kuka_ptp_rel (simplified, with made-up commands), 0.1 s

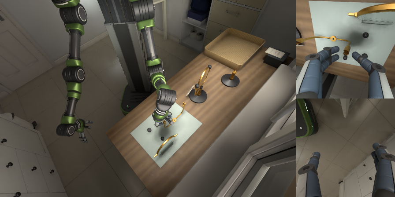R joints -1 51 24 0 -115 1, 647 -213 -10, 0 0 -100, 100 0 0, 126, tips 0 -75 146, 12 74 147, -12 74 147. L joints 17 28 94 26 -105 132, 601 356 153, -15 12 -98, 73 -65 -19, 31, tips 0 24 145, 12 -24 147, -12 -23 147. Torso joints 566. Base. Camera 948 405 946, -53 -17 -83, -11 98 -13

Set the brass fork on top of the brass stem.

L: PTP_REL {A1 -0.03, A2 -0.41, A3 -0.55, A4 -0.10, A5 0.88, A6 -0.40}
L: GRIP(31.3)
